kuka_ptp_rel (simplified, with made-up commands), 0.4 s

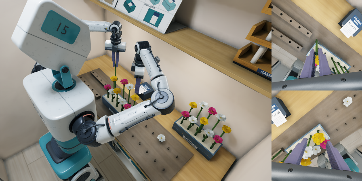R joints 119 29 -91 92 116 -102 114, 433 -113 310, 0 1 -100, -74 -67 -1, 58. L joints 127 28 -107 84 -59 95 -86, 477 150 306, 0 0 -100, 67 -74 0, 11. Torso joints 398. Base. Camera -105 -582 945, 55 49 -68, 72 -69 9

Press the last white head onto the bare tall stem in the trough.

R: PTP_REL {A1 -5.32, A2 13.92, A3 -3.30, A4 9.72, A5 -6.70, A6 3.82, A7 -5.98}
L: PTP_REL {A1 -1.22, A2 -7.47, A3 1.47, A4 -3.84, A5 1.22, A6 -1.23, A7 3.69}
L: GRIP(7.2)
